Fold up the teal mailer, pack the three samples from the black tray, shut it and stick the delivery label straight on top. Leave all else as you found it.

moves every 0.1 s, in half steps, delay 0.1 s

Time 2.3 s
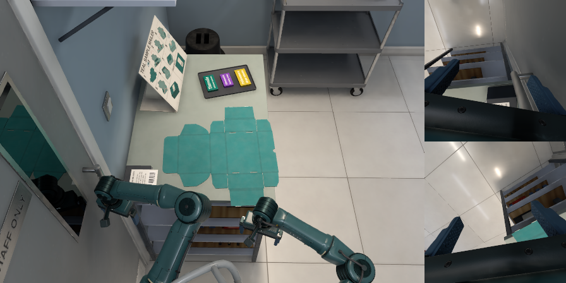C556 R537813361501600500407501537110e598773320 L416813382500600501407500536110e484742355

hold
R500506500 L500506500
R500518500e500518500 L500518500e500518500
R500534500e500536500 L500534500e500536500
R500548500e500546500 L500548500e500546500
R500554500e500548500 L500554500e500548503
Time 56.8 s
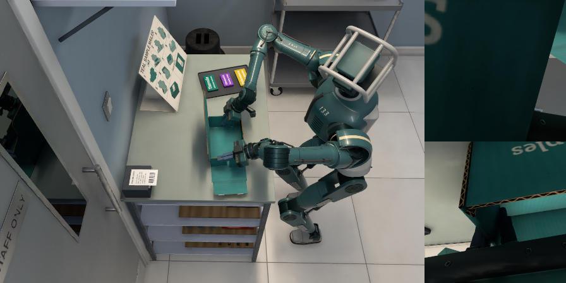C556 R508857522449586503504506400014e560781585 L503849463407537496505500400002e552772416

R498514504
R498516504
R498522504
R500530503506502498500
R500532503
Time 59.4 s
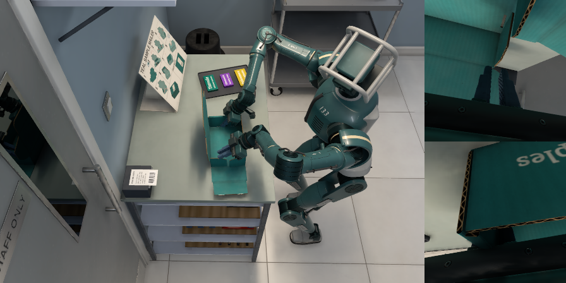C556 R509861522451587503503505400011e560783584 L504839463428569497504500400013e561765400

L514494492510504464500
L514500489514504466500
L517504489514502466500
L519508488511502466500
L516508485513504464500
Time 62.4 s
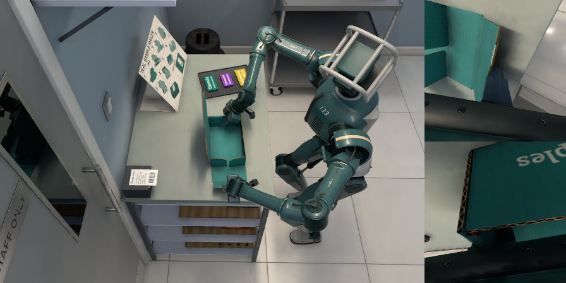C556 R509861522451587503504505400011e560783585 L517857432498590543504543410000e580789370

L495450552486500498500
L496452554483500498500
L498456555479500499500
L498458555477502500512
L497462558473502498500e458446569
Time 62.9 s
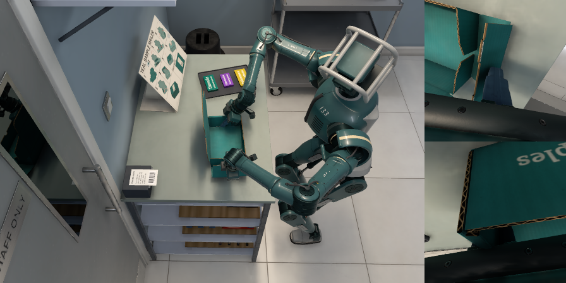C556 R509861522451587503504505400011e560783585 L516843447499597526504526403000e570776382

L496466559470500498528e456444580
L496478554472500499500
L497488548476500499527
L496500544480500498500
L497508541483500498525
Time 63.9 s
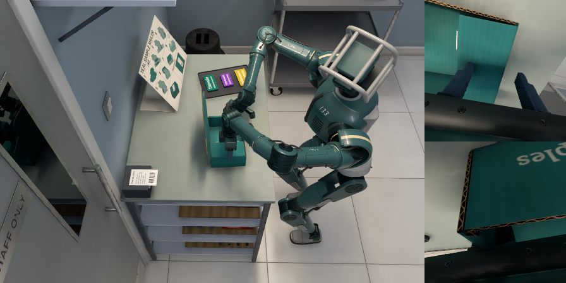C556 R509861522451587502504505400011e560783585 L515844467496600492505492400062e555767411

L487550500508502529482
L488544494510502533500
L488538491508502532477
L488532491505500532500e504508482
L488526491501500530476e498520484
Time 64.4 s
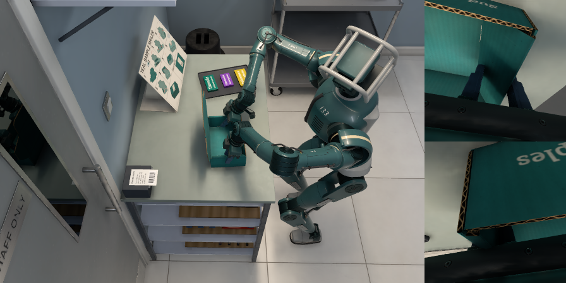C556 R509861522451587502504505400011e560783585 L513854466470595498504499400032e557767408

L488524491492502529500e491530495
L486526488488502527500e488528504
L488524494490500516500e487524510
L493520498
hold
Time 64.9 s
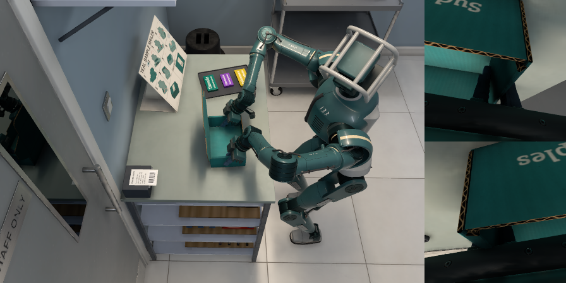C556 R509861522451587503504505400011e560783585 L511857463450586493505495400016e556772405

hold
hold
L497514500496500498504
L496516498
L498518497496500498504
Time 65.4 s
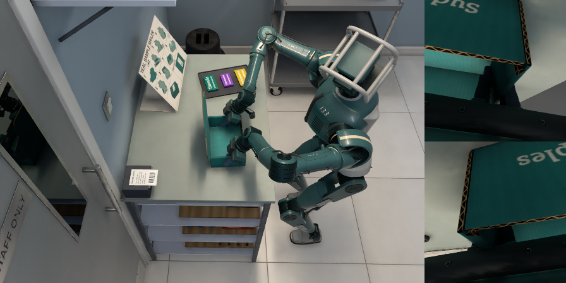C556 R509861522451587503504505400011e560783585 L511857463450586494504495400013e556772405

L496520495
L496526495
L498532497
L498536497
L498538497e488530507
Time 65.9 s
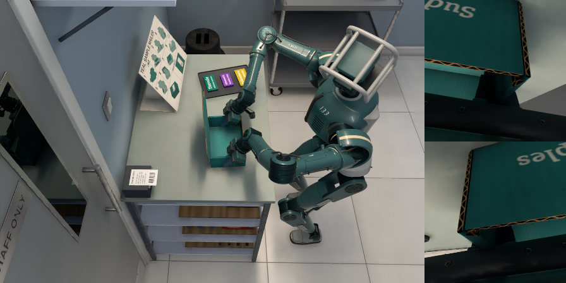C556 R509861522451587503504505400011e560783584 L510860463449586494504495400012e555774404

L498540497e488536504
L498542497e488536507
L498540497
hold
hold
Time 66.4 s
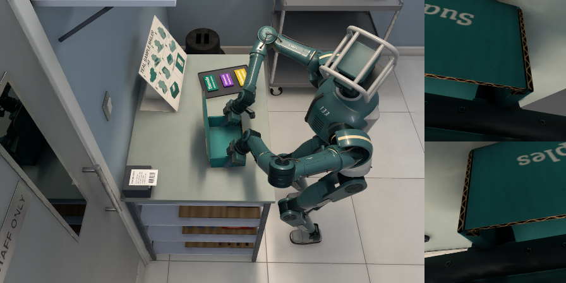C556 R509861522451587503504505400011e560783584 L511861463451587494504495400011e555778403

R498510501 L496526498
R498504501 L496516498
R499498498 L497504500
R499494498504500505517 L497496500495500504517
R499494498 L497494500
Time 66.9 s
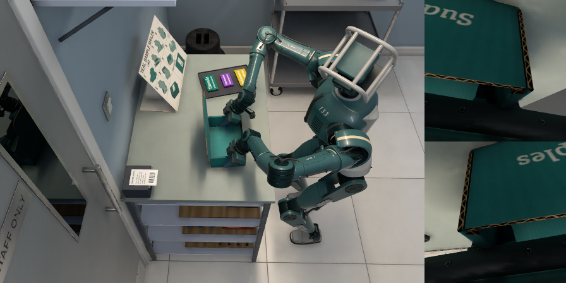C556 R509861522451587503504505400012e560783585 L511861463451587494504495400017e555777403

hold
hold
R500494500 L500494500
R507468502 L510458500
R514438502e515460509 L522420498500498500500
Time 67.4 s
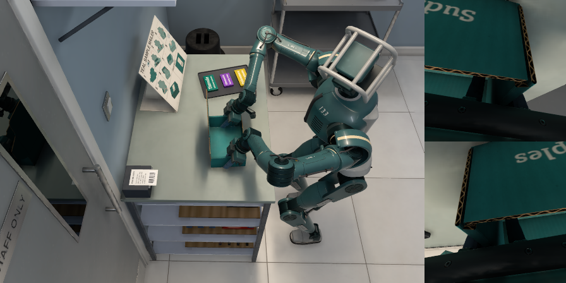C556 R509858522450586504504507400028e561781585 L511857463450586492504493400028e556775403

R518424501e520452512 L526406495503494498500
R521428504502502499500 L523416487509490495500
R536440517499508496500 L514432476518478491500
R554454534495518494500 L507450464527466486500
R567472549492526493500 L503456459530460484500
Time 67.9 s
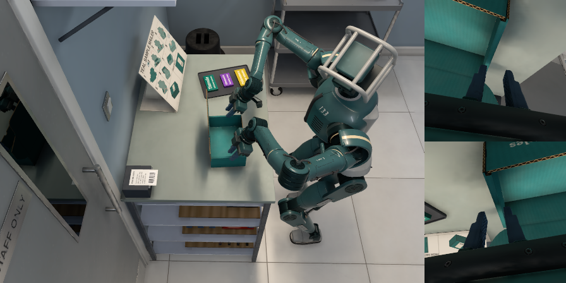C556 R518840526452587506497505400028e568771591 L517836458457590497521506402028e565767392

R571488558493530491500 L505458458530460484500
R573494567491534489500 L505456458530460484500
R570496570489536489504e560502557 L503458459532462485500
R558502577487538487500 L500460462532462485500
R544506582489540486513 L496462465530460484500e532506470
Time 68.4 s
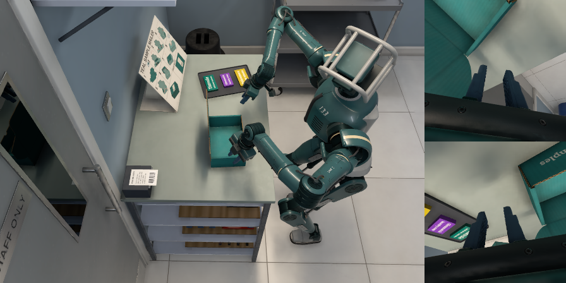C556 R535837542461592510470498405028e579771603 L518825448468594509553526419028e574769380

R526512589489544486500 L486466473528460481500
R512516593488546484522 L478470482527460479500
R503520594486546486500 L471476489524462476500
R498522598486546486525 L465480494522462473500
R496520595489544486500 L462484500521462471500
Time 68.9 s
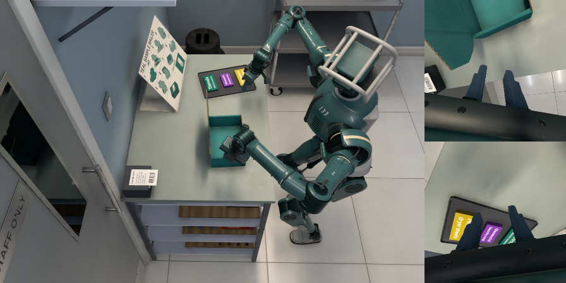C556 R540841569480597510431493428051e600782620 L512816442483595525586527456028e577770378

R494520596489546486516 L457484503519462470500
R496520595487546487500e536518513 L454484506521462471500
R496520595487544487509 L454484506521462471500
R496518595487544487500 L455486505521462471500
R498520588489542486500 L457486506520464474500
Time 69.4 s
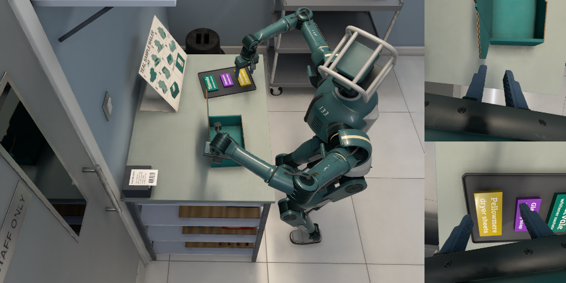C556 R539847594496600503407497464076e609788623 L500812443497591541600506494028e567771387

R498512555494526492500 L472492504513476484500
hold
hold
L500500500
R500500500500500500500
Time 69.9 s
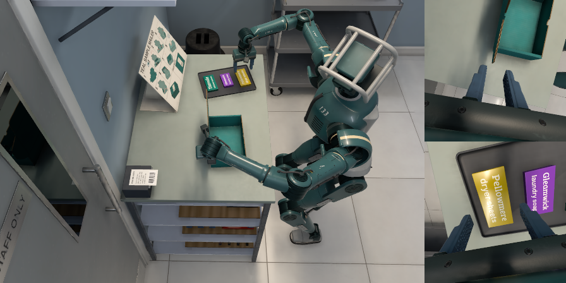C556 R539848601500600500403500475076e610789624 L496810444499589546600499504028e565772389

R500500500
hold
L500498500
hold
hold
hold
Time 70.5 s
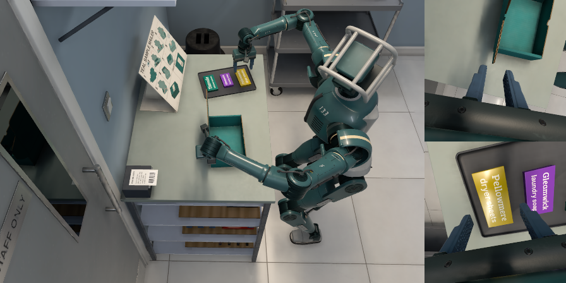C556 R539848601500600500403500475076e610789624 L496810444499589546600499504028e565772389

R499520496
R501538492
R501544492
R501540494500502500500
R500538497
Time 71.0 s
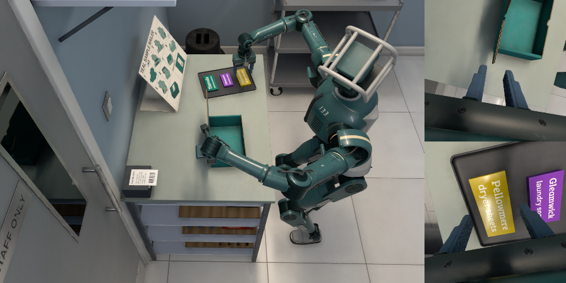C556 R539857600500600500403500476076e609790624 L496810444499589546600499504028e565772389

R499534498
R498520501
hold
hold
R502500499500500500475
hold
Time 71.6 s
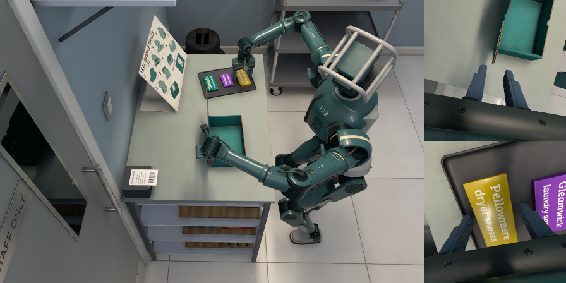C556 R539861600500600500403500476076e608791623 L496810444499589546600499504028e565772389

R500500500
hold
hold
hold
R500500500500500500493
R500500500500500500504
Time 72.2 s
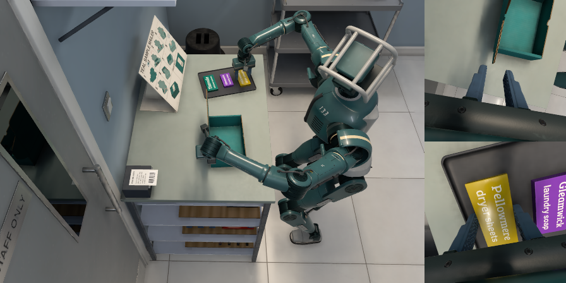C556 R539861600500600500403500476056e608791623 L496810444499589546600499504028e565772389

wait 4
R500462497
R501430489500496500500
R501432466500476500500e498476497
R503454442500456500500e482476494 Le500494503
R503464429500448500500
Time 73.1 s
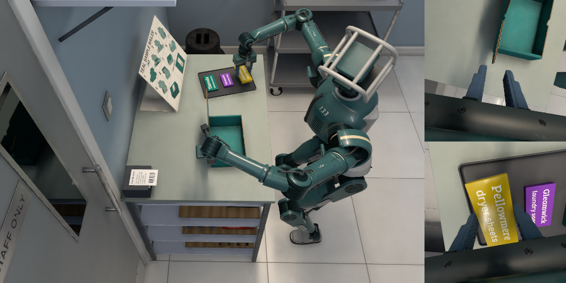C556 R539848593499600500408499460056e608787623 L496810444499589546600499504028e565771389

R503468423500446500500
R502470425500446500500
R503470423499446498500
R502470425499448498500
R502472425500448500500e457470475
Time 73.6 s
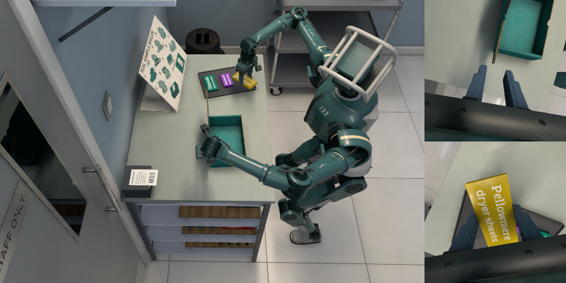C556 R540841574500600500436500423056e601783620 L496810444499589546600499504028e565771389

R498476423500446500500e455468472
R494478421500448500500e450468466
R486482411500462500500
R479486402500478500500
R471494398499486498500
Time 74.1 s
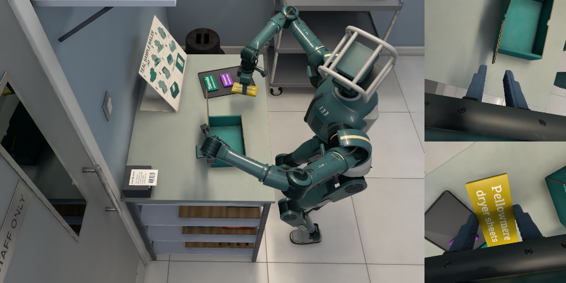C556 R538835552500600501473501404056e587775611 L496810444499589546600499504028e565771389

R467500396497486500500e427480427
R465502398498486501500e434482422
R466502399498488501500e438488419
R465500400498488501500
R465500400498486501500
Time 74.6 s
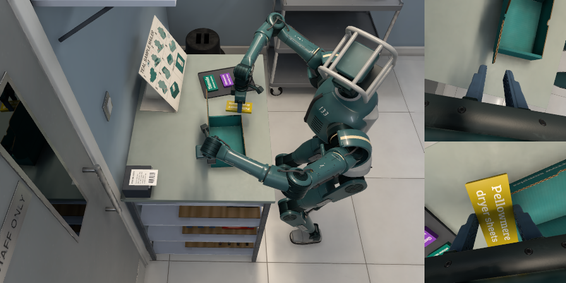C556 R528834521500600500487500401056e565769585 L496810444499589546600499504028e565771389

R465502400500486500500
R465502400500488500500
R464502399498488501500
R463504402498486501500e475512403
R467516409498488501500e481514405
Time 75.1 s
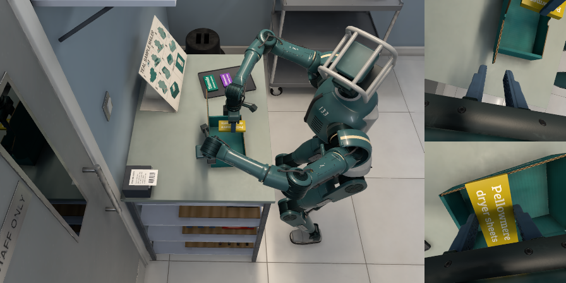C556 R518835494501600500500500400056e554772559 L496810444499589545600499504028e565771389

R471534424500490503500e484528418
R478560459e487538451
R487578487
R491580502
R494574502
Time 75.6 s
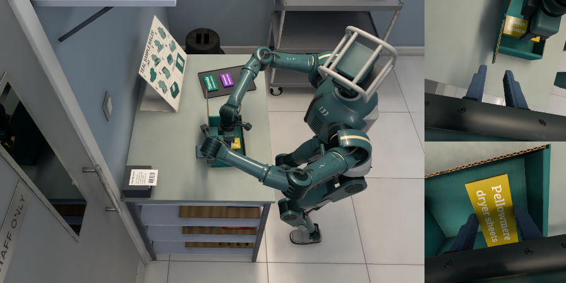C556 R514851483500600500504500400056e551782546 L496810444499589546600499504028e565771389

R498562501500500500500
R500550503
R500528500
R500508500
R500506500
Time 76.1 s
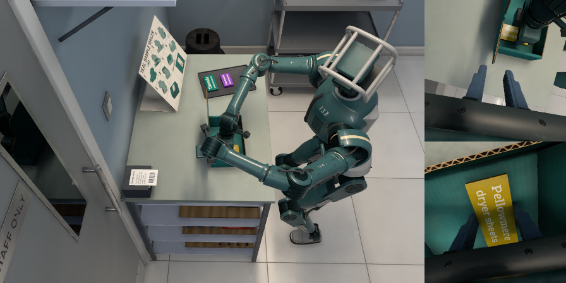C556 R513861484500600500504500400056e550788546 L496810444499589546600499504028e565771389

hold
R500500500
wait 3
R500500500500500500510
R500500500500500500509
hold
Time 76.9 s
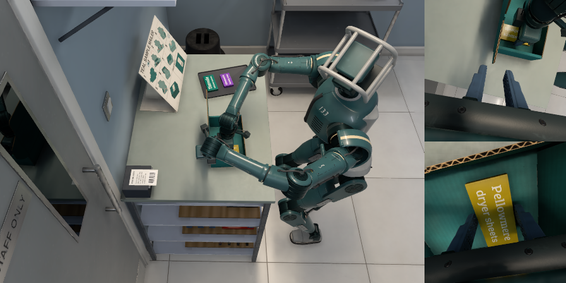C556 R513861484500600500504500400065e550788546 L496810444499589546600499504028e565771389

hold
hold
R498484501
R498466501
R500452500
R502448499
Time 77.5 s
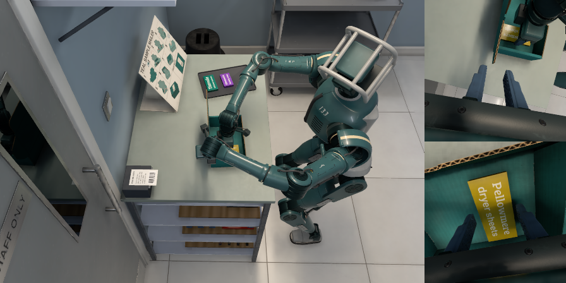C556 R513857484500600500504500400065e550786546 L496810444499589546600499504028e565771389

R505432503
R509416511
R506432543500508500500
R502466580500516500500
R498490601500520500500e515482587
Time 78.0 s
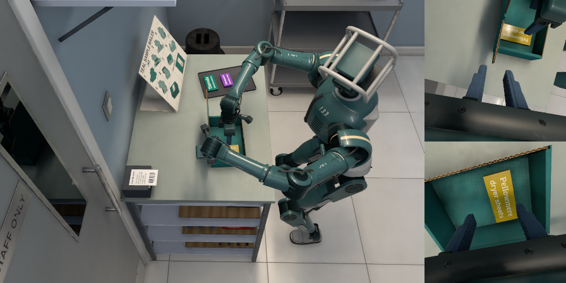C556 R514839493500600500498500400065e553776557 L496810444499589546600499504028e565771389

R498496604500520500500e521484585
R498494601500520500500
R498496604500522497500
R496494605502522499500
R497496606502520499500
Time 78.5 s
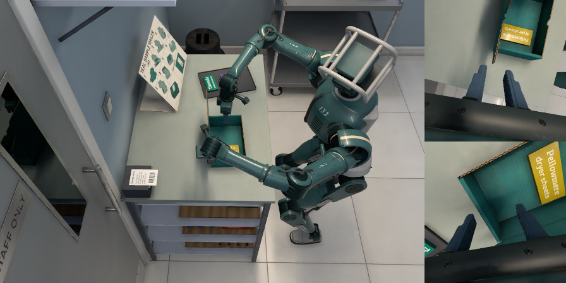C556 R514838521500600500479500402065e560774579 L496810444499589546600499504028e565771389

R496498605500520500500
R492500603500522500500e537500560
R487504600502530499500e533500548
R481508599502540499503e527508540
R474516597500546500500e522514534
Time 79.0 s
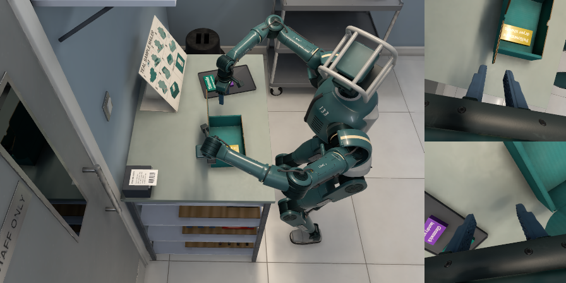C556 R511838548500600500454500411069e569775595 L496810444499589546600499504028e565771389

R470520595500550500500e517512525
R469522593500552500500
R468522592502552499503
R466522593502552499500
R466522593501552502500
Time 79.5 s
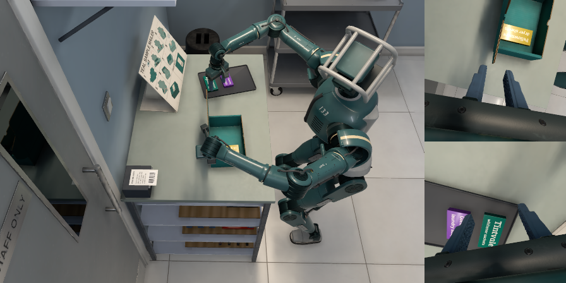C556 R503843571501600500421500439071e572778599 L496810444499589546600499504028e565771389

R468522592501552502500
R468522589500550500500
R479516560500534500500
R492506522
hold
